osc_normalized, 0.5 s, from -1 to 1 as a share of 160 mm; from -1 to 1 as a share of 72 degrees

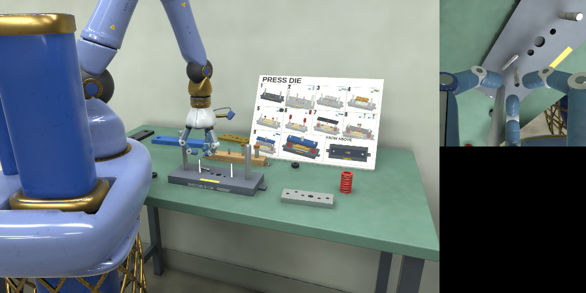R 216 -252 81, 0 1 -100, -96 28 0, 27, tips 0 -22 133, 18 11 132, -19 11 133. Base. Camera -790 -335 469, 94 3 -34, 2 -100 -3

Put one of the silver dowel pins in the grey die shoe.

[-0.001, 0.000, -0.040, 0.000, 0.000, 0.000, 0.61, 0.000, 0.000, 0.000, 0.000, 0.000, 0.000, 0.000, 0.000, 0.000, 0.000, 0.000, 0.000]
